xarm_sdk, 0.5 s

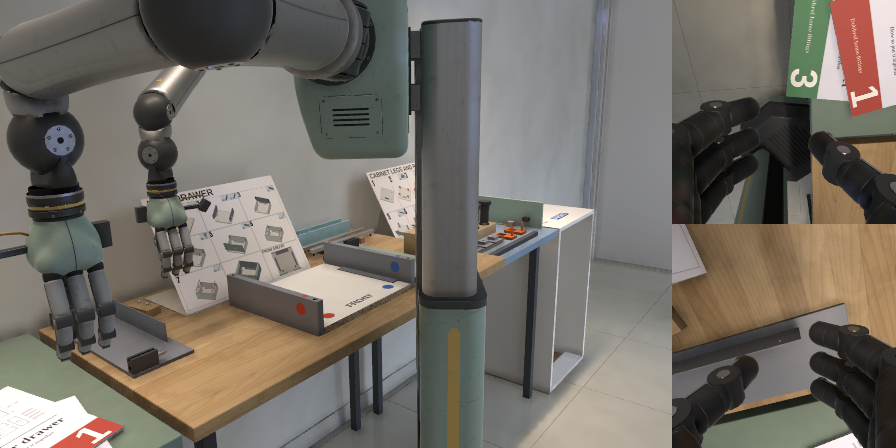R 451 -47 166, 0 0 -100, -67 75 0, 36, tips 0 -27 145, 23 26 146, 0 26 146, -23 26 146. L 362 443 239, 0 0 -100, 72 -70 0, 34, tips 0 27 145, 23 -25 147, 0 -25 147, -23 -25 146. Base. Camera -27 1035 521, 11 -96 -24, -99 -11 -4
right.set_servo_cartesian([450.8, -46.8, 165.9, 179.8, -0.1, -138.2])
right.set_gripper_position(241)
right.move_thumb(0.0, -27.5, 144.9)
right.move_index(23.0, 26.0, 146.3)
right.move_middle(0.0, 26.0, 146.3)
right.move_ring(-23.0, 26.0, 146.3)
left.set_servo_cartesian([361.8, 442.7, 239.4, 179.9, 0.0, 45.7])
left.set_gripper_position(231)
left.move_thumb(0.0, 27.0, 145.1)
left.move_index(23.0, -25.4, 146.6)
left.move_middle(0.0, -25.0, 146.5)
left.move_ring(-23.0, -25.4, 146.4)
base.move(0.0, 0.0, 0.0)

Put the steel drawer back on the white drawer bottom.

right.set_servo_cartesian([459.9, 82.9, 107.1, 179.9, 0.1, -127.3])
right.set_gripper_position(245)
right.move_thumb(0.0, -27.4, 145.1)
right.move_index(23.0, 26.3, 146.3)
right.move_middle(0.0, 26.3, 146.3)
right.move_ring(-23.0, 26.3, 146.3)
left.set_servo_cartesian([361.7, 442.5, 239.6, 179.9, -0.1, 45.7])
left.set_gripper_position(230)
left.move_thumb(0.0, 27.6, 145.1)
left.move_index(23.0, -25.3, 146.6)
left.move_middle(0.0, -25.6, 146.4)
base.move(0.1, 0.1, 0.0)
